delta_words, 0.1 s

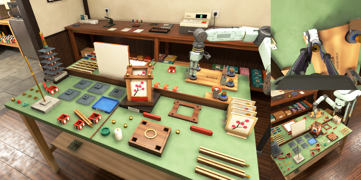R 371 568 1031, 0 100 1, 65 0 76, 23. Base. Camera 642, -3 56 83, 100 5 0

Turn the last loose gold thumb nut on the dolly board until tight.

R up 1 near 1 ccw 23 open 15 B500500500
